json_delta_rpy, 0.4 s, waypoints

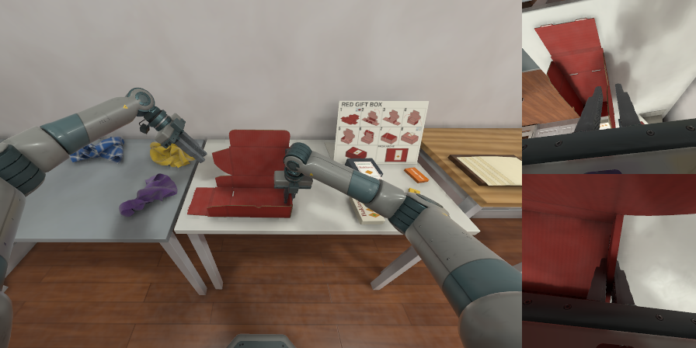R 634 -107 819, 16 0 -99, -1 -100 0, 9. L 719 233 975, 2 -57 -82, 100 0 3, 25. Base. Head 0 43. Camera 138 2 1435, 72 0 -69, 1 -100 0

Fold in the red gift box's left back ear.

{"right": {"position": {"x": -0.7, "y": 0.3, "z": -4.1}, "rotation": {"roll": 0.1, "pitch": 0.4, "yaw": 0.1}, "grip": 0.00}, "left": {"position": {"x": 29.7, "y": -33.9, "z": -107.3}, "rotation": {"roll": -14.9, "pitch": 1.6, "yaw": -0.8}, "grip": 0.00}}
